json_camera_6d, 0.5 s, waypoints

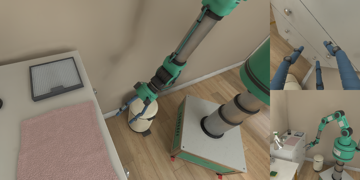R -56 131 697, -69 68 25, -53 -23 -82, 86. Camera 801, 9 -60 -80
{"arm": {"position": [-0.056, 0.131, 0.697], "rotation": [0.497, 0.693, -0.522, -0.530, -0.234, -0.815], "gripper": 0.086}}

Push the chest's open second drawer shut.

{"arm": {"position": [-0.043, 0.122, 0.696], "rotation": [0.499, 0.691, -0.523, -0.531, -0.233, -0.815], "gripper": 0.128}}
